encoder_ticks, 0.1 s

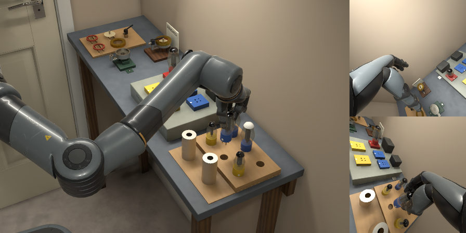R joints 43 66 -29 95 84 -68 -11, 642 -291 137, -1 0 -100, 77 64 -1, 26, tips 16 26 123, 25 68 125, 6 68 125, -13 42 56. L joints 94 81 -57 89 -91 87 -150, 576 230 398, 0 0 -100, -100 0 0, 96, tips 17 13 122, 29 -106 123, 6 -107 125, -18 -107 121. Torso joints 659. Camera 171 -1111 898, 29 72 -63, 93 -37 0
2535,2801,1715,3134,3008,1278,1926,26,16,26,123,25,68,125,6,68,125,-13,42,56,3120,2974,1399,3058,1009,3033,347,96,17,13,122,29,-106,123,6,-107,125,-18,-107,121,659

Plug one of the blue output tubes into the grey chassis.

2555,2802,1718,3140,3009,1259,1945,11,22,64,106,23,46,117,6,46,115,-13,42,56,3119,2975,1399,3058,1010,3033,346,96,17,13,122,29,-106,123,6,-107,125,-18,-107,121,659
